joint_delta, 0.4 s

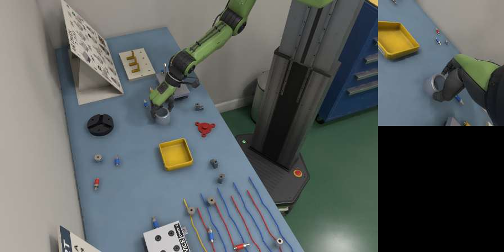R joints 2 15 85 -53 18, 492 -305 47, -3 -8 -100, 96 -27 0, 34, tips 15 13 124, 15 80 125, 6 44 69, -10 40 61. Torso joints 919. Base. Camera 1074 300 927, -51 -41 -76, -63 78 1

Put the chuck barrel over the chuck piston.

R497504528474507485t501522496i502477496m500500497r500501497 B500500500
